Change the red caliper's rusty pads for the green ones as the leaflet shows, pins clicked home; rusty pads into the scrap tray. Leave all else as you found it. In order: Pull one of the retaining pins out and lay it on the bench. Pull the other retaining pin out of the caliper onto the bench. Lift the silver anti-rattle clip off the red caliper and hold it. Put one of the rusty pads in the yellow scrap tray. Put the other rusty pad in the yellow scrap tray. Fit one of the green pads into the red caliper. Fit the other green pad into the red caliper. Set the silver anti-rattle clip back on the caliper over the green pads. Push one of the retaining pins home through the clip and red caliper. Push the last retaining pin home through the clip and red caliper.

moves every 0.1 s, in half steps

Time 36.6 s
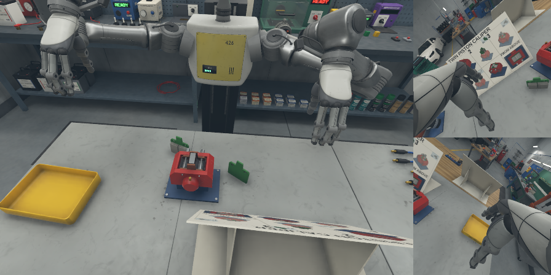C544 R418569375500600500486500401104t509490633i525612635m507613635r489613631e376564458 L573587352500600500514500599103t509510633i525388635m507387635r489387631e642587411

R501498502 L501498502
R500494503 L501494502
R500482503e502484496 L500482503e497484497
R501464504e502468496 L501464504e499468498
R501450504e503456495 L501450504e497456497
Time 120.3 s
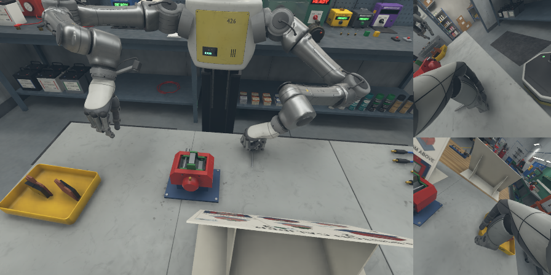C544 R433605365500600500485500401008t516533635i516568636m507547580r489543571e377550454 L548646384500600501599500485000t518460621i519438622m507453574r489456566e643605426

Lt502479491m500500497r500499497
L501492502t502479491m500500497r500499497
L500472503t502479491m500500497e498496494
L490452504500500503500t502479491m500499498r500499498
L468438509500498506500t502479491m500499498
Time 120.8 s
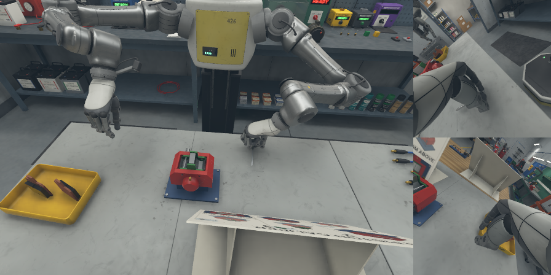C544 R433605364500600500485500401008t516533635i516568636m507547580r489543571e377550454 L547641384499600501599501485000t518459622i519437622m507453569r489455562e643604425

L447434515498498510500t502479491m500499499r500499499
L426440522498498513500t502479490m500499499r500499499
L414452527500496516500t502479490
L409462526502496517500t502479490
L405470522500496518500t502479491
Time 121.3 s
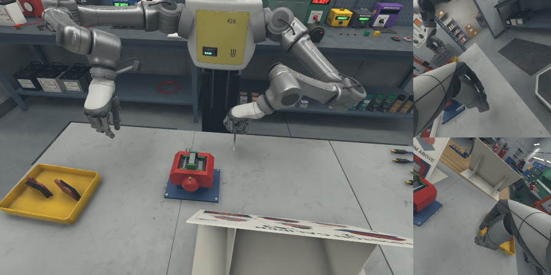C544 R433605364500600500485500401008t516533635i516568636m507547580r489543571e377550454 L527627389488599500599512488000t518459622i519437623m507451568r489454560e634606417

L401476511499496517500t502479491
L407478496499496517500t502479491
L418480476499498517500t502479490
L439484463498498513500t502479490
L466490458498498507500t502479490
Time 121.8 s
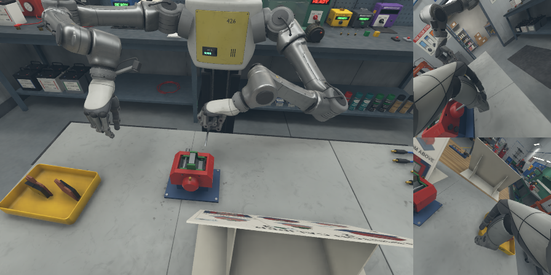C544 R433605364500600500485500401008t516533635i516568636m507547580r489543571e377550454 L504622385475597500597524490000t518459622i519437623m507451568r489454560e617611409

L489496462498498504500t502479491
L500500479t502479491
Lt502479491
Lt502479490
L503498503t502479490
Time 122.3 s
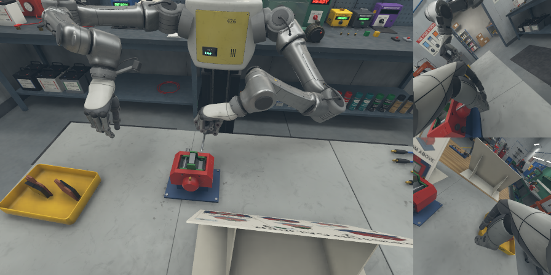C544 R433605365500600500485500401008t516533635i516568636m507547580r489543571e377550454 L502622380474597499596526491000t518459622i519437623m507451568r489454560e614611408

L503498500t502479490
L503500495498496501500t502479491
L501500489496494501500t502479491
L501500483t502479490
L500500476t502479490
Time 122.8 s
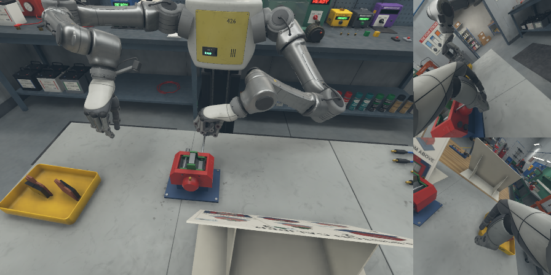C544 R433605365500600500485500401008t516533635i516568636m507547580r489543571e377550454 L502622378473596496596526493000t518459622i519437623m507451568r489454560e614611408

L498500467500498500500t502479490
L497498460t502479490
L496496456t502479490
L498498454t502479491
L498498452t502479491
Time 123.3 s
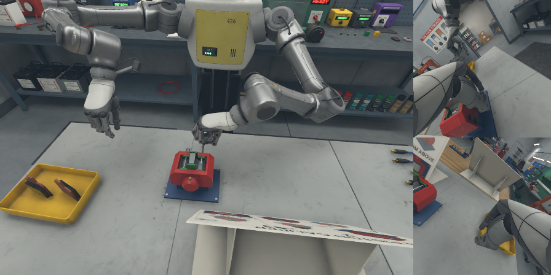C544 R433605365500600500485500401008t516533635i516568636m507547580r489543571e377550454 L501622367474596497596526494000t518459622i520437623m507451568r489454560e611608405

L498498452t502479491
L498498449t501479490
L499498453t501479490
L500498460t501479490
L501498470t501479491
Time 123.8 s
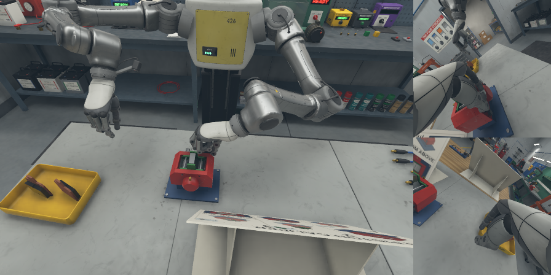C544 R433605365500600500485500401008t516533635i516568636m507547580r489543571e377550454 L500622357474596497596526494000t518459621i520437623m507451568r489454560e606605401

Lt501479491
Lt502479491
L502498487t502479490
Lt502479490
Lt502479491
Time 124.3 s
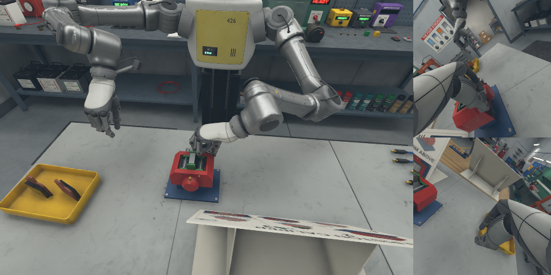C544 R433605365500600500485500401008t516533635i516568636m507547580r489543571e377550454 L500622356474596497596526494000t518459621i520437623m507451568r489454560e606605401

Lt502479491
L502498493t502479491
L503496503t502479491
L505494509t502479491
L505496509t502479490
L504496507t502479490
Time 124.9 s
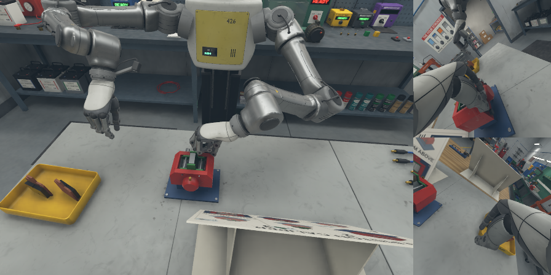C544 R433606364500600500485500401008t516533635i516568636m507547580r489543571e377550454 L500622356474596496596526494000t518459622i520437623m507451568r489454560e607605401

Lt502479490
Lt502479490
Lt501487495i502513494
L502496506t500498499i500502499
L502494506t500501500i500499500
hold
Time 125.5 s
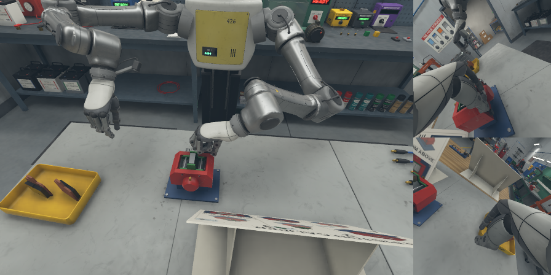C544 R433605364500600500485500401008t516533635i516568636m507547580r489543571e377549454 L500622357474596496596526494001t518461622i519436623m507451568r489454560e607605401

Lt500500499
Lt500501500i500499500
Lt500504500i500496500
Lt499508500i499492500m500501505r500502504
L501490502i499494500m500502508r500503507
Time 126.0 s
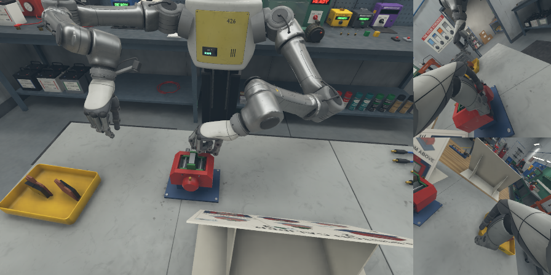C544 R433605364500600500485500401008t516533635i516568636m507547580r489543571e377550454 L500621357474596496596526494009t517467622i519430623m507452571r489455562e607605402

L501470502i499498500m500502508r500502508
L507448505502500499500i499500500m500500506r500501506
L519430510500500494500m500499504r500500504
L535420512502502490500m500499503
L550416515502502487500m500500502
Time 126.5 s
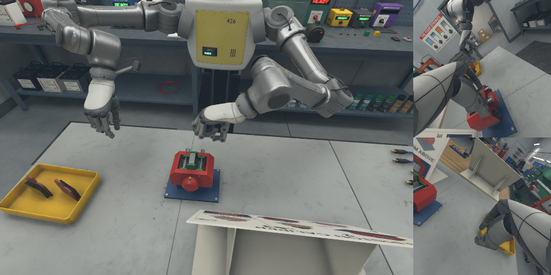C544 R433605365500600500485500401008t516533635i516568636m507547580r489543571e377550454 L505605359478598497597522494012t516469622i518428623m507453579r489457570e609596398

L563420514503500485500r500500501
L574426512503500482500
L583436510503500482500
L586452510503500482500
L580466510504500483500
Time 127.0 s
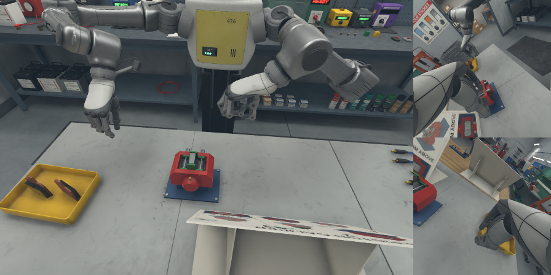C544 R433605365500600500485500401008t516533635i516568636m507547580r489543571e377550454 L526590362493600498600506494012t516469622i518428623m507453580r489457571e620581398

L563480509504500486500
L541488507504500489500
L520494504
hold
hold
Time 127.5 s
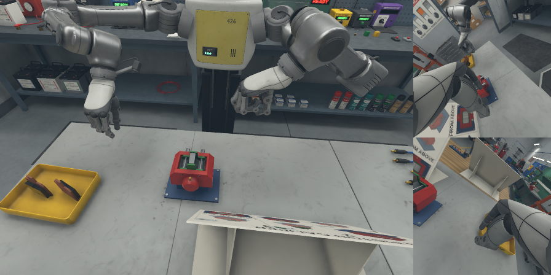C544 R433605364500600500485500401008t516533635i516568636m507547580r489543571e377550454 L533588362499600500600501495012t516469622i518428623m507453580r489457571e624576400

hold
hold
hold
hold
hold
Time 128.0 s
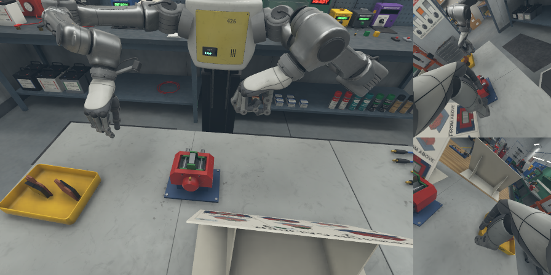C544 R433605364500600500485500401008t516533635i516568636m507547580r489543571e377550454 L533588362499600500600501495012t516469622i518428623m507453580r489457571e624576399

hold
hold
hold
hold
hold
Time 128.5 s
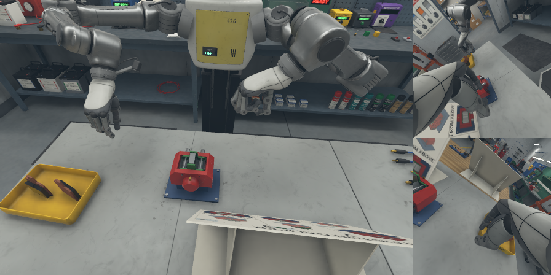C544 R433605364500600500485500401008t516533635i516568636m507547580r489543571e377550454 L533588362499600500600501495012t516469622i518428623m507453580r489457571e624576399

done
